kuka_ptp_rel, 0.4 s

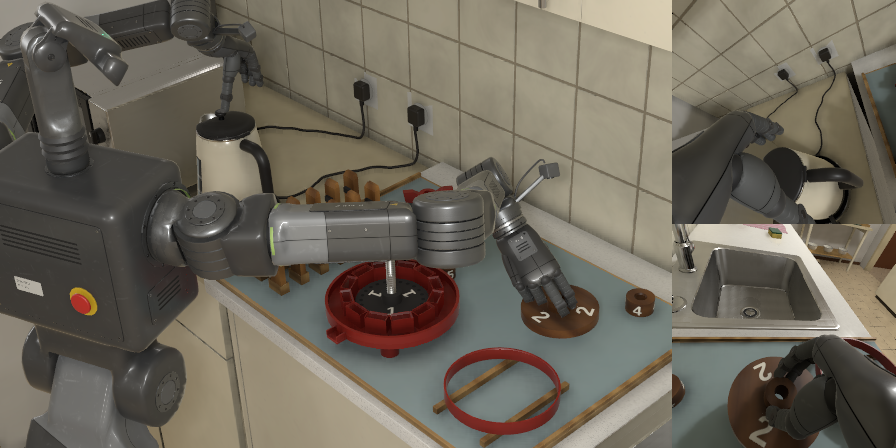R joints 106 74 -124 90 -119 99 -13, 380 -621 97, 26 -32 -91, -78 -63 0, 32, tips 15 23 124, 24 68 125, 6 70 125, -10 40 59, -21 40 54. L joints 102 24 -82 93 67 -89 68, 531 48 288, 0 0 -100, -100 0 0, 96, tips 15 12 123, 21 -106 124, 4 -106 125, -13 -107 122, -28 -104 102. Torso joints 379. Base. Camera -1056 -1019 1186, 74 41 -53, 45 -89 -7

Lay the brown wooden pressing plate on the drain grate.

R: PTP_REL {A1 6.59, A2 2.53, A3 4.89, A4 16.39, A5 0.87, A6 12.41, A7 0.45}
R: GRIP(17.1)
R: SET_middle({middle_x 0.3, middle_y -1.0, middle_z -0.6})
R: SET_ring({ring_x -0.4, ring_y 1.3, ring_z -2.4})
R: SET_little({little_x -0.4, little_y 0.0, little_z -1.4})
L: PTP_REL {A1 -0.02, A2 -0.17, A3 -0.04, A4 -0.21, A5 -0.02, A6 0.02, A7 -0.04}
